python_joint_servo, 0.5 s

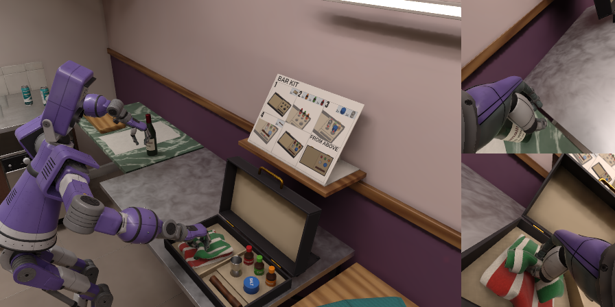R joints 77 108 -84 111 59 -5 33, 408 -498 44, 24 0 -97, 97 0 24, 2, tips 16 36 124, 22 54 125, 5 53 125, -13 49 122. L joints 137 70 -109 115 81 -52 24, 514 241 150, 0 0 -100, -91 42 0, 24, tips 15 -27 124, 21 -66 125, 4 -66 125, -13 -67 122. Torso joints 412. Base. Camera -170 -1491 1077, 51 71 -48, 81 -59 0
right.servo_j([1.349, 1.880, -1.458, 1.930, 1.031, -0.094, 0.578])
right.gripper.move(0.002)
right.move_thumb(0.016, 0.036, 0.124)
right.move_index(0.022, 0.054, 0.125)
right.move_middle(0.005, 0.053, 0.125)
right.move_ring(-0.013, 0.049, 0.122)
left.servo_j([2.391, 1.222, -1.899, 2.007, 1.418, -0.908, 0.424])
left.gripper.move(0.024)
left.move_thumb(0.015, -0.027, 0.124)
left.move_index(0.021, -0.066, 0.125)
left.move_middle(0.004, -0.066, 0.125)
left.move_ring(-0.013, -0.067, 0.122)
torso.move(0.412)
base.move(0.000, 0.000, 0.000)

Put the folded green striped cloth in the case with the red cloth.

right.servo_j([1.034, 1.892, -1.192, 1.911, 1.231, -0.085, 0.463])
right.gripper.move(0.051)
right.move_thumb(0.015, 0.011, 0.124)
right.move_index(0.021, 0.081, 0.125)
right.move_middle(0.004, 0.081, 0.125)
right.move_ring(-0.013, 0.080, 0.122)
left.servo_j([2.392, 1.222, -1.898, 2.008, 1.419, -0.909, 0.424])
left.gripper.move(0.025)
left.move_thumb(0.015, -0.026, 0.124)
left.move_index(0.021, -0.067, 0.125)
left.move_middle(0.004, -0.067, 0.125)
left.move_ring(-0.013, -0.066, 0.122)
